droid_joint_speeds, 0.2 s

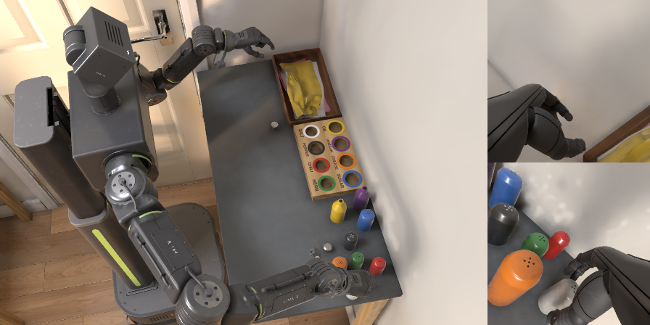R joints 98 74 -124 89 70 -28 34, 548 -462 51, 5 0 -100, 100 -6 5, 52, tips 13 7 105, 20 72 105, 5 71 105, -8 34 56, -18 33 50. L joints 4 23 8 137 19 -66 11, 508 266 197, 62 -2 -79, -79 3 -62, 17, tips 12 -19 105, 13 -61 106, 5 -36 62, -8 -34 55, -18 -33 50. Torso joints 689. Base. Camera 257 -789 1311, 7 52 -85, 97 -23 -6

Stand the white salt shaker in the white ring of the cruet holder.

[-0.01, 0.01, 0.00, 0.01, -0.02, 0.00, 0.02, 0.35, 0.000, 0.000, 0.000, 0.000, 0.000, 0.000, 0.000, 0.000, 0.000, 0.000, 0.000, 0.000, 0.000, 0.000, 0.000, 0.00, 0.00, 0.00, 0.00, 0.00, 0.00, 0.00, 0.78, 0.000, 0.000, 0.000, 0.000, 0.000, 0.000, 0.000, 0.000, 0.000, 0.000, 0.000, 0.000, 0.000, 0.000, 0.000, 0.000, 0.000, 0.000, 0.00]
